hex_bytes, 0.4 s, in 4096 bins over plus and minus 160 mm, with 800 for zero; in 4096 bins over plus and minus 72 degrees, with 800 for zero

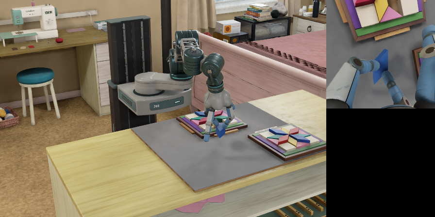R 203 723 1576, 14 97 19, 82 -1 -57, 14, tips 0 -16 157, 110 0 149, 0 17 158, -112 0 148. Base. Camera 825, -1 38 92, 100 3 0

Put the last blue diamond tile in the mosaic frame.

C456159158EF7FA441FF180080080080080080080080080080A8007F4800800800
